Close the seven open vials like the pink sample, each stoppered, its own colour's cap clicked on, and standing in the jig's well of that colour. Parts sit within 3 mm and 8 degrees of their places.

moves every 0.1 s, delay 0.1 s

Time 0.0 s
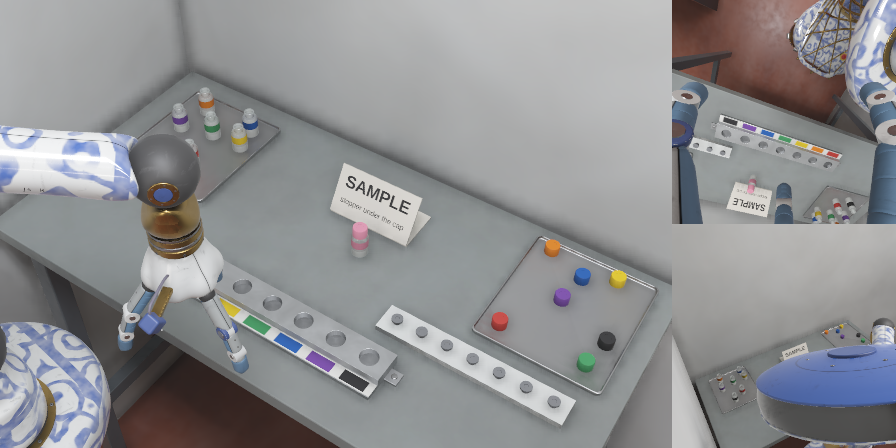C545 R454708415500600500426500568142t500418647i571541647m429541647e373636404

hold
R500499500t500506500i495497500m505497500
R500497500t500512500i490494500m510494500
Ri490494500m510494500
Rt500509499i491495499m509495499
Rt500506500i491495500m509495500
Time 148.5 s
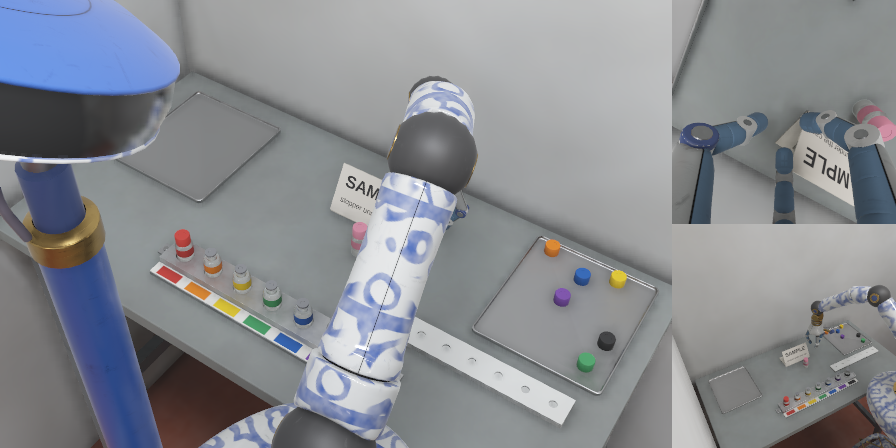C545 R537757507505600506410502543036t500474647i522513647m478513647e524657432

R555504502501490498500
R555504501501490498500
R554505501501491499500
R553506502501492499500
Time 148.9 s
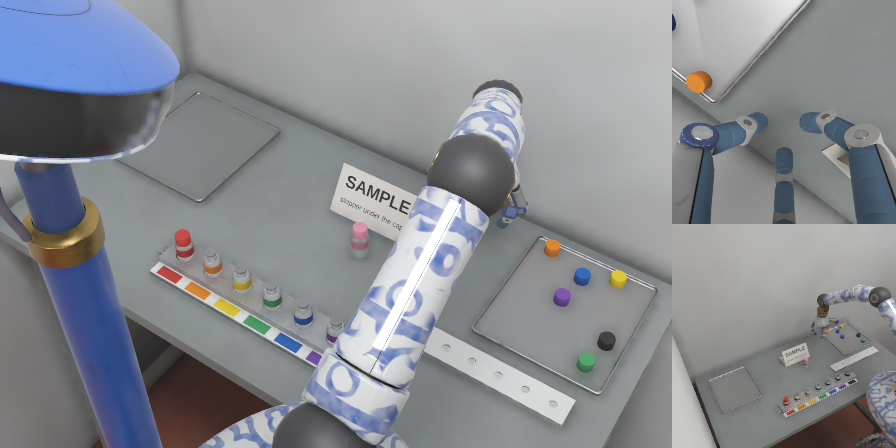C545 R561759508506600508404504529036t500474647i522513647m478513647e535665432

R551508502501492498500
R547511502501493498500
R535514501501496499500
R522515501501498499500
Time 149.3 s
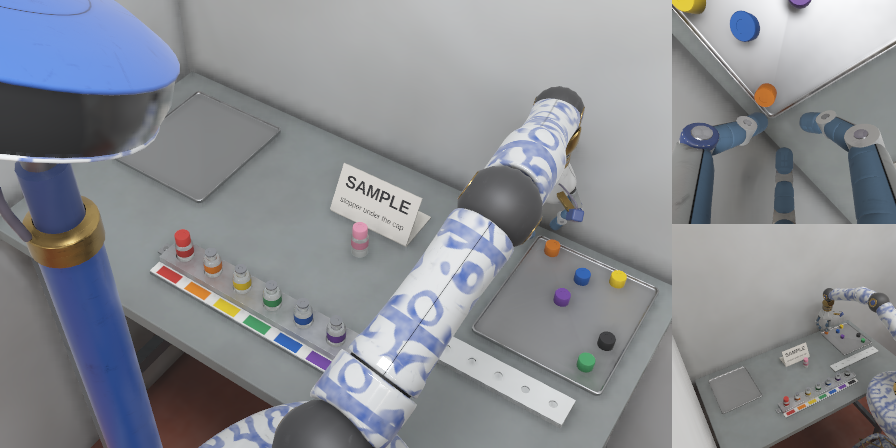C545 R583762509506599509402505518036t500474647i522513647m478513647e544678433

R510510501501499499500
hold
R500500501
hold
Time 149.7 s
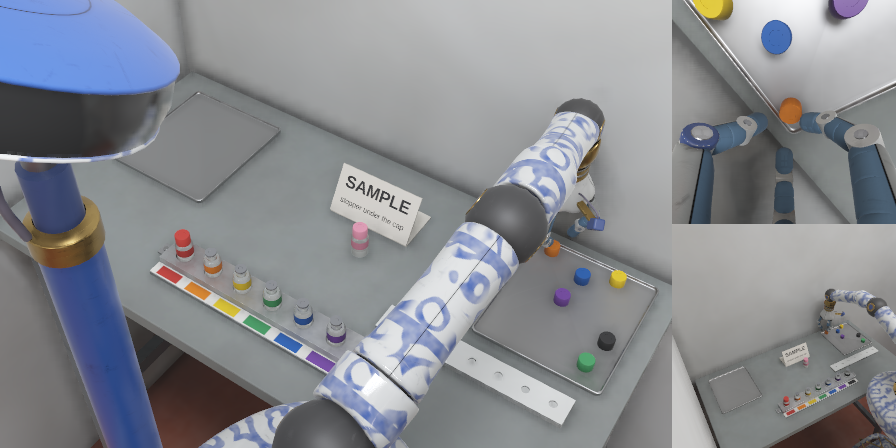C545 R589767510506599510401505515036t500474647i522513647m478513647e546685434

hold
hold
R499507496
R499515493t500502500i498499500m502499500
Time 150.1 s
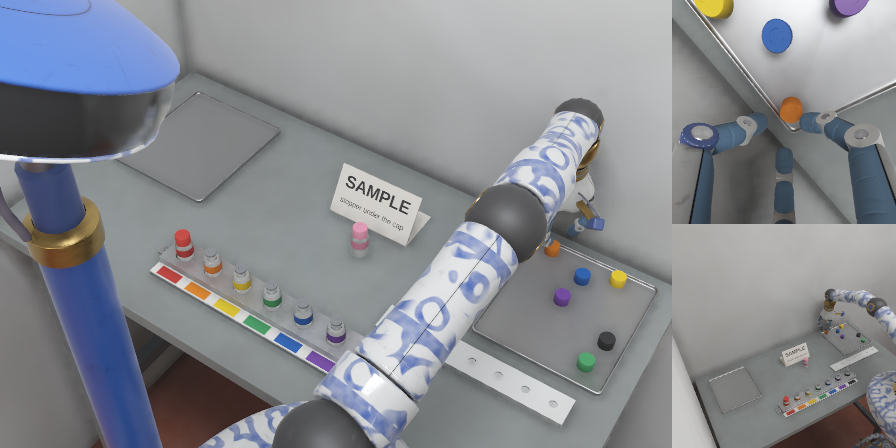C545 R589767510507599510401505516036t500474647i522513647m478513647e546685434

R499518494t500504499i494497498m505497498
R499517498t500502500i499499500m502499500
R500511500
hold
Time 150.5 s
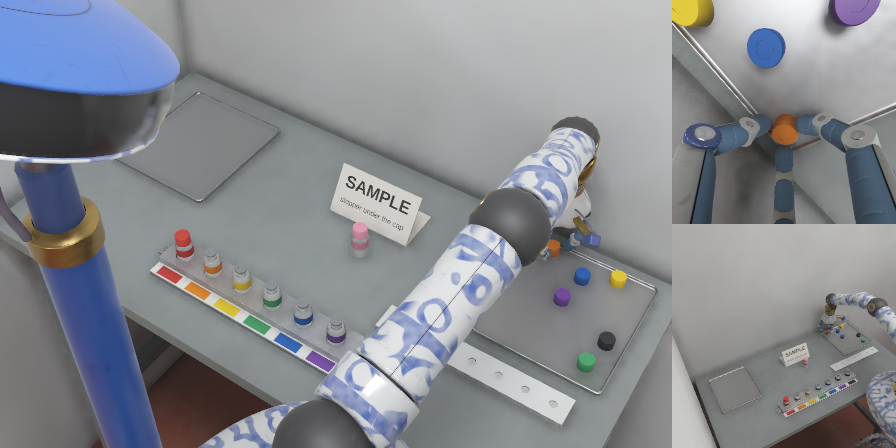C545 R589774508507599510401505516029t500477646i519511646m481512646e547686433

hold
Rt500503500i497499500m503498500
Rt500508500i495497500m505497500
Rt500510500
Rt500505500i495497500m505497500
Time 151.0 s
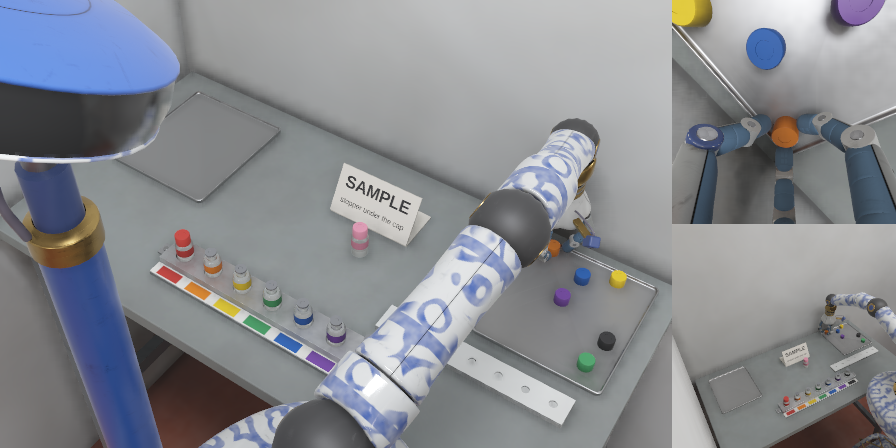C545 R589774508507599510401505516029t500478647i519511647m481511647e548686434

Rt500502499i495497498m505497498
Rt500506496i489493494m511493494
Rt500512493i484490490m516490490
Rt500513493i483491490m517490490
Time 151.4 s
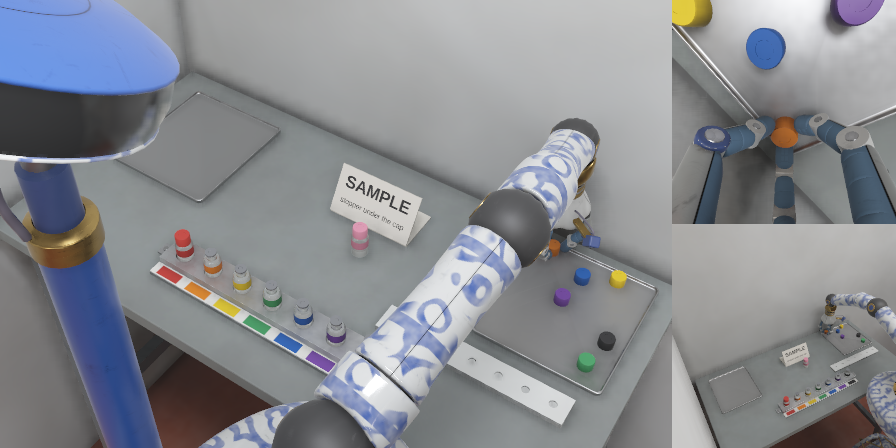C545 R589774508507599510401505516021t500482647i517509647m484510647e548686434

Rm515491491
hold
Rm515490491
hold
hold
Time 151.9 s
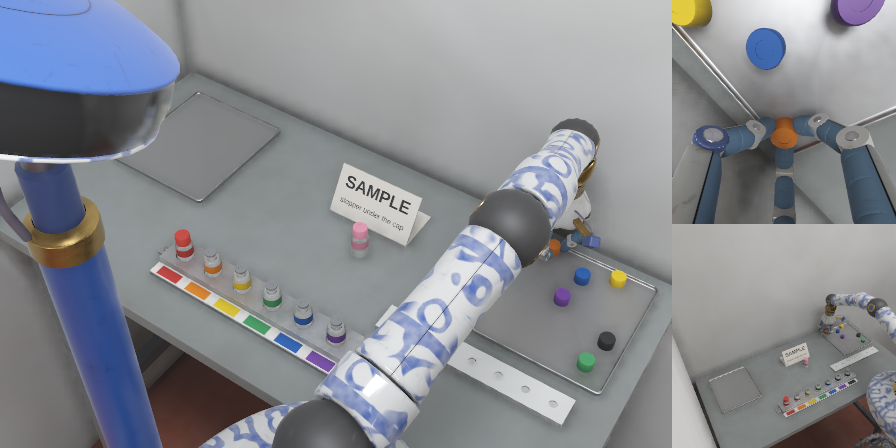C545 R589774508507599510401505516020t500483646i516509646m485509646e548686434

R497488499
R493476499
R481466498499502500500
R468465497498504500500
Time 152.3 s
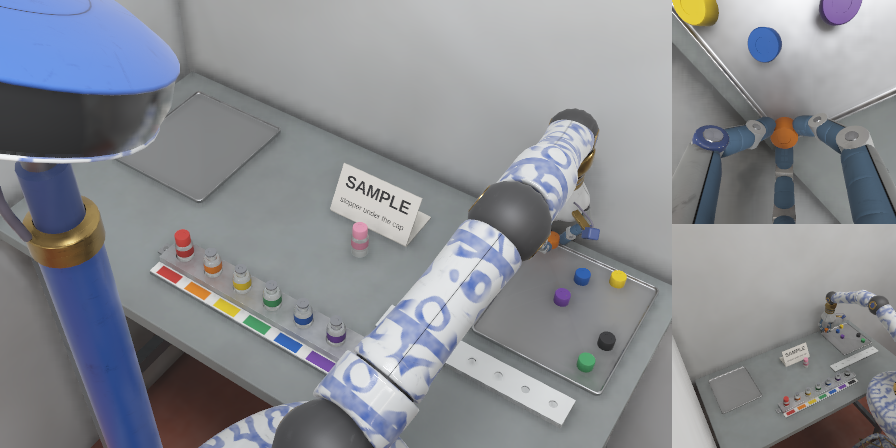C545 R587768507507599510401505516020t500483646i516509646m485509646e547682433

R456472496498506500500
R449481496498508501500
R446489496497509502500
R445494496496510502500
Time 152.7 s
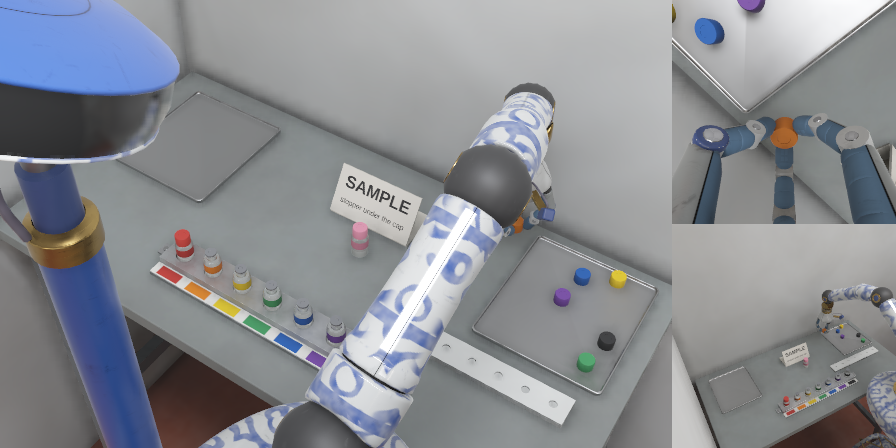C545 R568757506508599507403506525020t500483646i516509646m485509646e538666430

R444497496496511501500
R444499495496512501500
R444499496496512502500
R445499496496512502500
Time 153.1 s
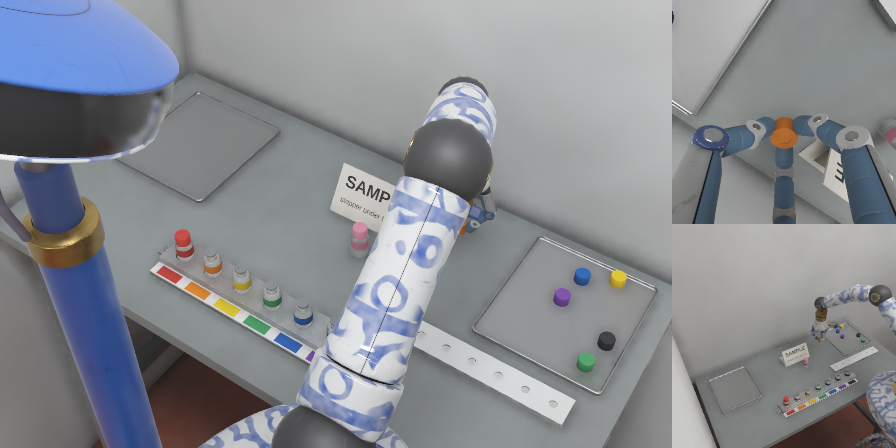C545 R543756503507600501409506541020t500483646i516509646m485509646e527657431

R445499496496512501500
R445499496496512501500
R445499496495513502500
R445499496495513502500
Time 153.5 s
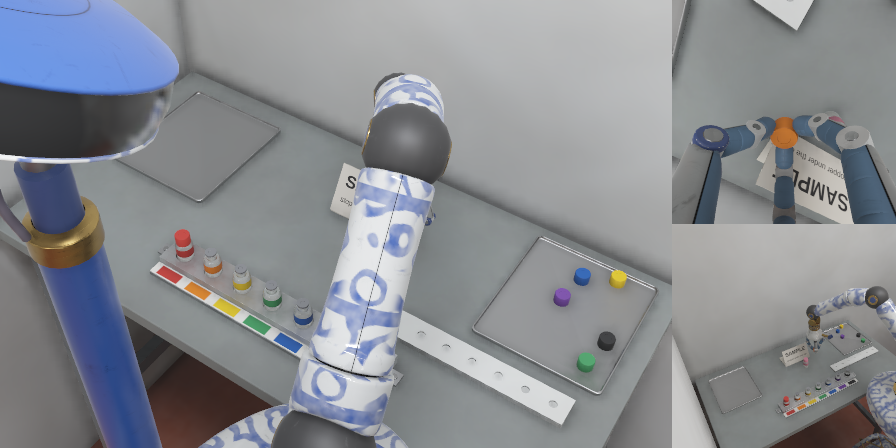C545 R520756501505600494418508556020t500483646i516509646m485509646e515654433

R445499496496512501500
R445499496496512501500
R445499495496512501500
R446499496497512501500
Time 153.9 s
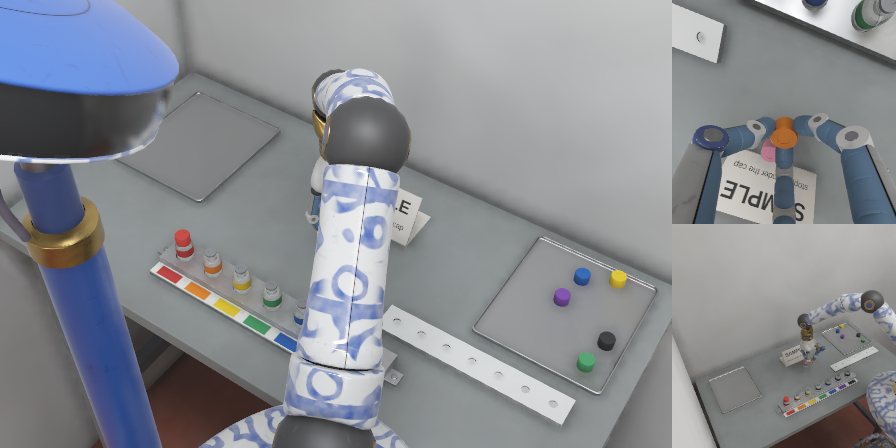C545 R496756499502599487430511570020t500483646i516509646m485509646e505654436

R446499496497512502500
R445499496497511502500i483493491m514490492
R446499496496510501500
R447500496497509501500
